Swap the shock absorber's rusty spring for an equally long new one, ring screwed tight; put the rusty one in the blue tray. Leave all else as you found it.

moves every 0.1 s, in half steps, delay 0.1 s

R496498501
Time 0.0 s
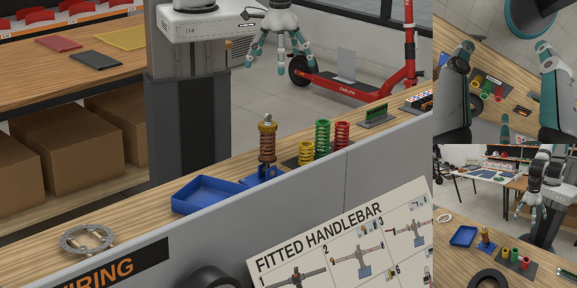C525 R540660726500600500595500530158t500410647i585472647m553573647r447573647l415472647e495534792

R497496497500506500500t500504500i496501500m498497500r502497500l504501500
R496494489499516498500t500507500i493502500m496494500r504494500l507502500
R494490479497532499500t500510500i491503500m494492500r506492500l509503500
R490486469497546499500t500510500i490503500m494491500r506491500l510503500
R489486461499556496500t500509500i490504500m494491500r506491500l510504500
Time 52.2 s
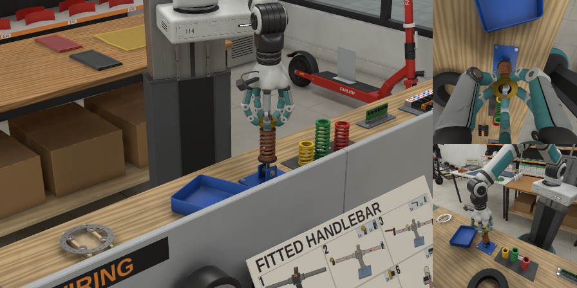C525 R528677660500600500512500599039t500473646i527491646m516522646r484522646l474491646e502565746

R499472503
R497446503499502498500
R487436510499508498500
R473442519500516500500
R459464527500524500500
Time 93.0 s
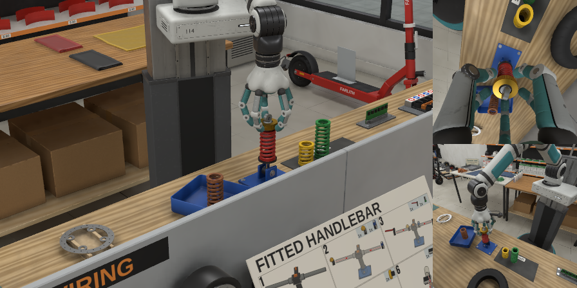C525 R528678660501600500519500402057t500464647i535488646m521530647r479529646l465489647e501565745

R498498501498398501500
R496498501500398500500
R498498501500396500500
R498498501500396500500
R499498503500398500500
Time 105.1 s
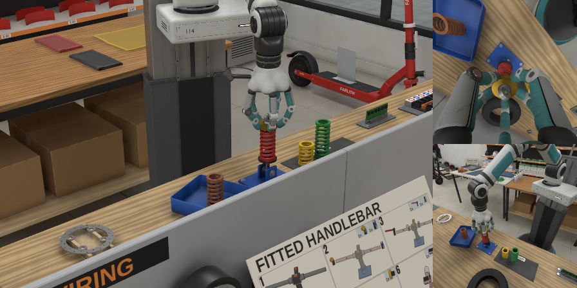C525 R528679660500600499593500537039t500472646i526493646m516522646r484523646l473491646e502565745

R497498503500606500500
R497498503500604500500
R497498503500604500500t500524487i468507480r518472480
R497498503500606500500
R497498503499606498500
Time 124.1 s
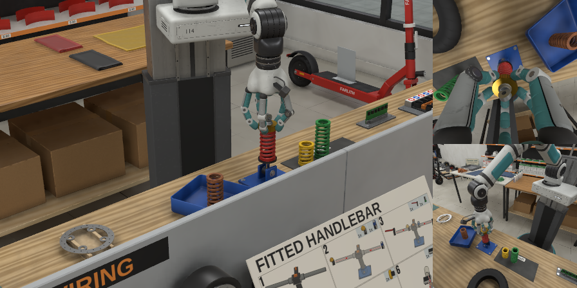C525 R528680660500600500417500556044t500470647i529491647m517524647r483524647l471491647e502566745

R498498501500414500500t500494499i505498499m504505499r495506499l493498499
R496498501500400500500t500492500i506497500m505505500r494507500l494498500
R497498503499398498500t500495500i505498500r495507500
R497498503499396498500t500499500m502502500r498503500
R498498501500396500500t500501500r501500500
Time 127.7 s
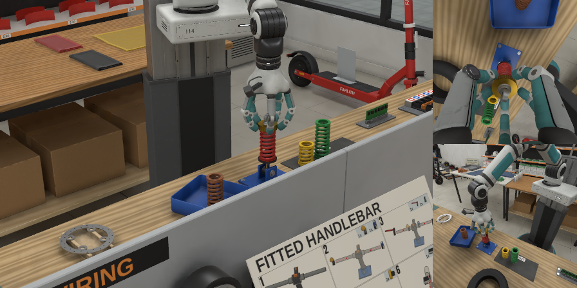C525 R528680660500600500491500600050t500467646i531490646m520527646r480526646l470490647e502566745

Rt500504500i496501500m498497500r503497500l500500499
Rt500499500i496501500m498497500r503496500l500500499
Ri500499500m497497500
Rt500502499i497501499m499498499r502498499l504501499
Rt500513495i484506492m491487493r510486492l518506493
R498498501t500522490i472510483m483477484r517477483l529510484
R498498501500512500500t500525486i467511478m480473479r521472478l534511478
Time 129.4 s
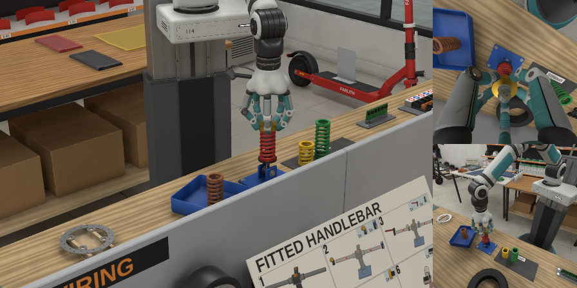C525 R528680660500600499599500510040t500472645i526491645m516523645r484522646l473492646e502566745

R497496503500604500500
R497496503500604500500
R497496503500606500500
R497496503500606500500
R497496503499604498500
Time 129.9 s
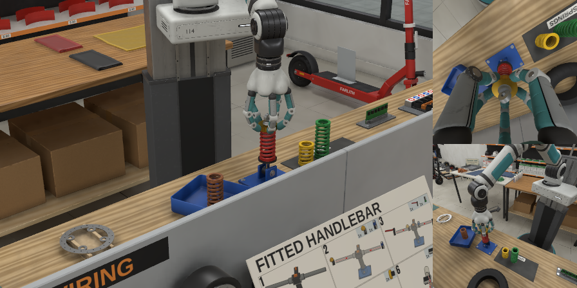C525 R528680660500600500562500422040t500472645i526492645m516523645r484522646l473492646e502566745

R497496503499604498500
R497496503502606499500
R497496503502606499500i469512480r520473479
R497496503500604500500
R497496503500604500500
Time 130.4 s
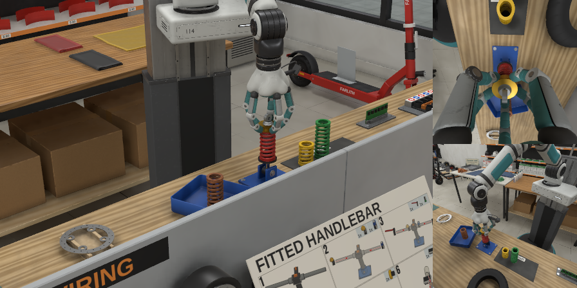C525 R528680660500600500468500405040t500472645i526492645m516523645r484522646l473492646e502566745

R497496503500606500500
R497496503500606500500
R497496503500604500500
R497496503500604500500
R497496503500604500500
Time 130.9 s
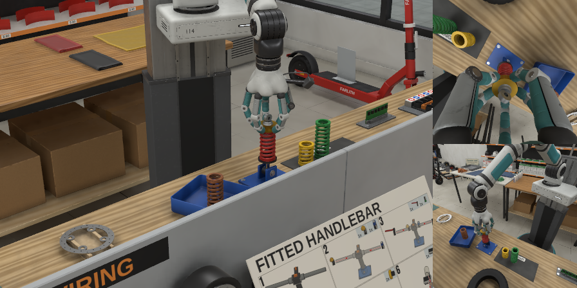C525 R528680660500600500403500475040t500472645i526492645m516523645r484522646l473492646e502566745

R499496503500594500500
R499496503498582501500r518472480l534506479
R499496503498568501500i470516480m476477480r515471480l534503479
R498496501500552500500i471519479m474478480r513470480l534500479
R496496501502540499500
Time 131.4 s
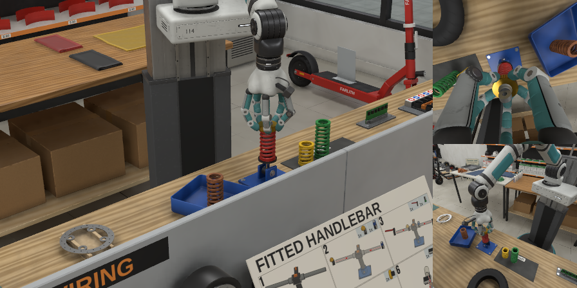C525 R528680660500600500415500553039t500472645i525487646m520520645r489524645l474497645e502566745

R496496501500530500500i471521479m472479480r511469480l534498479
R496496501500518500500
Ri471522479m472479480l535497479
hold
hold
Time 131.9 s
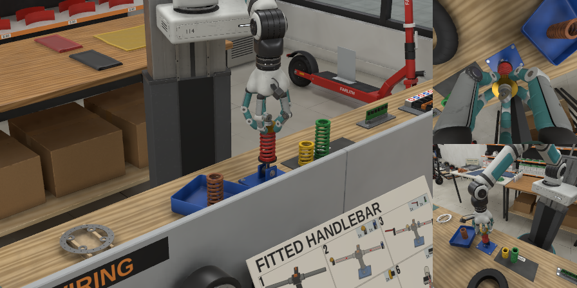C525 R528680660500600500428500569039t500472645i526489646m518522645r486523646l473494646e502566745

hold
hold
R497494503i471521478m474479480r513470480
hold
hold
R497494503500520500500i471522478r513469480l536498478
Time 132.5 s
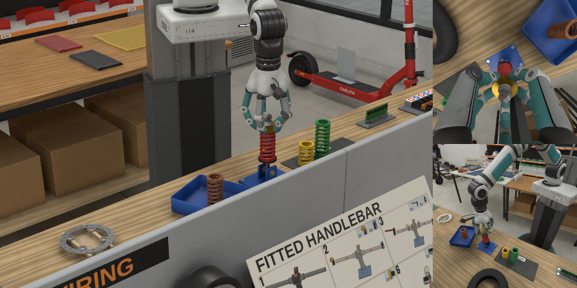C525 R528680660500600500428500569039t500472645i526490646m517522645r486523646l473493646e502566745

R497494503500536500500
R497494503500528500500
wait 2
Rt500518491i475516484m483481487r512478486l529502484
Rt500506497i492506496m493494496r503491496l510500496
Rt500499500i500500501m499500500r499500500l500499500
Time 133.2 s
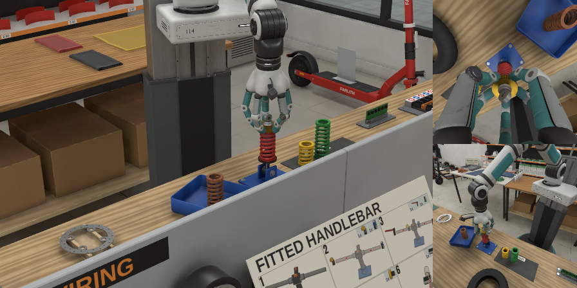C525 R528680660500600500438500579039t500472645i526490646m517522645r486523646l473494646e502566745

Ri501501500m499501500r499500500l500499500
Ri501501500m500501500r499500500l500499500
R496496501t500500499m500501500r499500500l500499500
Rt500498499i502501499m501502499r498502499l498499499
Rt500493500i507500499m504506500r494507500l493496500
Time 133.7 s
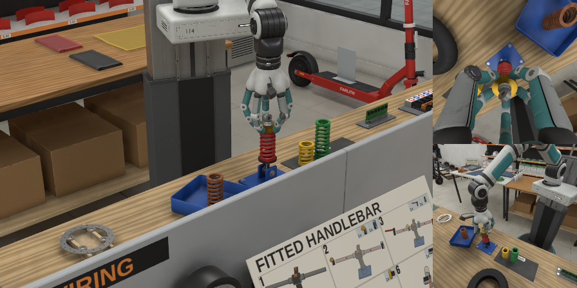C525 R528680660500600500440500580044t500469646i529488647m518523646r485524646l471493646e502566745

Rt500492500i509500499r494506500l492495499
Rt500495501i507500500m503505501r495505501l494496500
Ri503500501l498498501
Rm501502501
Rr499500500
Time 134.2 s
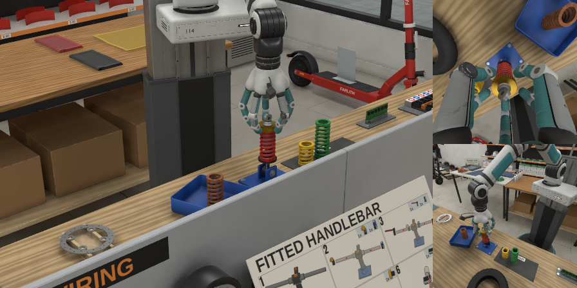C525 R528680660500600500440500580059t500462646i537488647m522530646r479531646l463488647e502566745

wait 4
R498500501
hold
hold
hold
R499474503t500497500i503499500m502503500r498503500l496499500
R497448503t500493500i507498500m504506500r495506500l493498500
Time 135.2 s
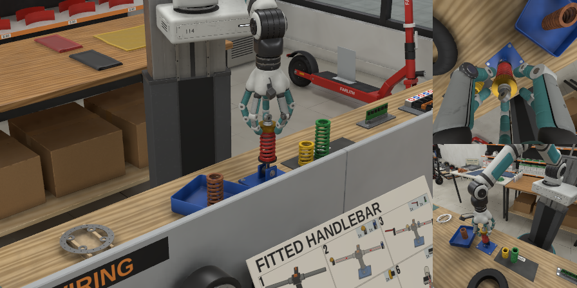C525 R528680660500600500440500580060t500462646i536488647m522530647r478530646l464489647e502566745

R496428506t500490500i510497500m506509500r494509500l490497500
R494422511497502497500t500489500i511496500m507510500r493510500l489496500
R489420528487500494500t500489500i511496500m507510500r493510500l489496500
R484424547478500494500t500488500i511496500m507510500r493510500l488496500
R479428562473500491500t500488500i512496500m507510500r493510500l488496500
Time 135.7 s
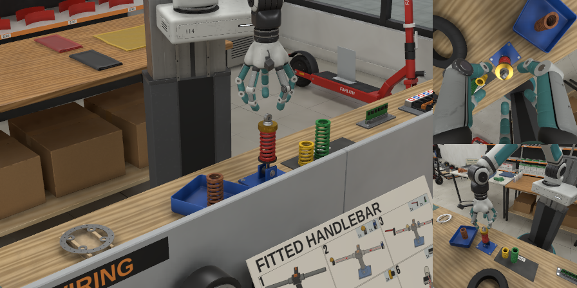C525 R527662663502600495441505580085t500449646i548485647m530541647r471541647l452485647e499555754

R477436567470500490500t500488500i512496500m507510500r493510500l488496500
R475440568468500491500t500489500i512496499m507510499r493510500l488496499
R478444564468500491500t500489500i512496499m507510499r493510500l489496499
R483454554476500492500t500489500i512496500m507510500r493510500l489496500
R487466537485500495500t500489500i511496500m507510500r493510500l489496500
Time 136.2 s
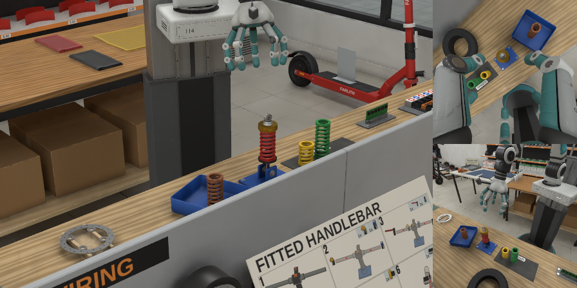C525 R522644679511594467442533575120t500432647i565479647m540555647r460555647l435479647e489535785

R492482518492500497500t500490500i511496500m507510500r493509500l488496500
Rt500488500i511496500m507510500r493509500l489496500
Rt500489500i511497500m507509500r493509500l489497500
Ri507498500
Rt500496500
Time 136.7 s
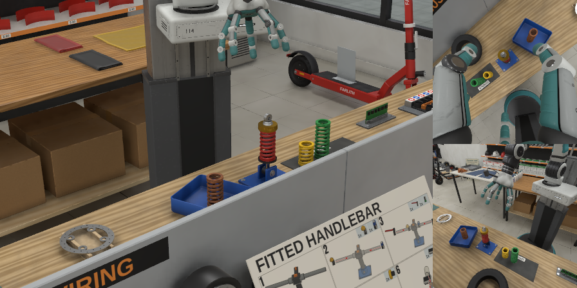C525 R521640684513590459444541572157t500414647i583473647m551571647r449570647l418473647e486533794

Rt500499500
hold
hold
hold
hold
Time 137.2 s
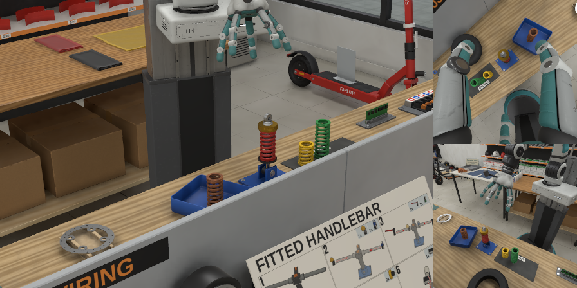C525 R521640684513591460443540572158t500410647i586472647m553573647r447573647l414472647e486533794

hold
hold
hold
hold
hold
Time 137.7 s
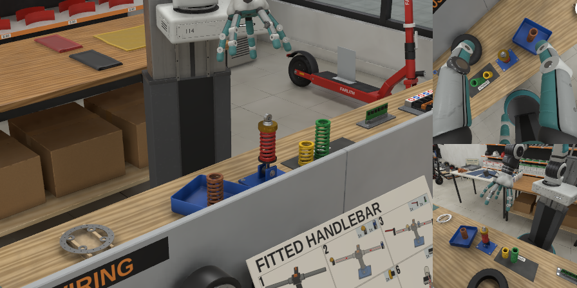C525 R521640684513591460443540572158t500410647i586472647m553573647r447573647l414472647e486533794

done
